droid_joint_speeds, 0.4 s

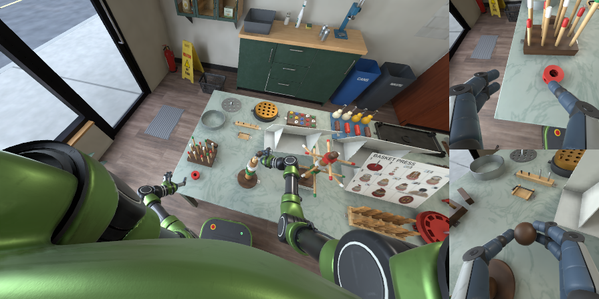R joints 6 7 70 62 -78 20, 605 -121 140, 68 37 -64, 48 -87 1, 28, tips 0 -23 144, 12 22 146, -12 23 147. L joints 62 -21 97 50 -96 0, 352 365 121, 76 7 -65, -4 -99 -15, 80, tips 0 49 146, 12 -48 147, -12 -48 146. Torso joints 839. Base. Camera 98 14 1009, 49 10 -86, 20 -98 0

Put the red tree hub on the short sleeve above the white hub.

[0.34, 0.02, 0.54, -0.08, -0.34, 0.31, 0.90, 0.000, 0.007, -0.005, 0.000, -0.005, -0.005, 0.000, -0.005, -0.002, -0.47, 0.14, -0.48, 0.28, 0.19, -0.06, 0.35, 0.000, 0.000, 0.000, 0.000, 0.000, 0.000, 0.000, 0.000, 0.000, 0.000, 0.000, 0.000, 0.000]
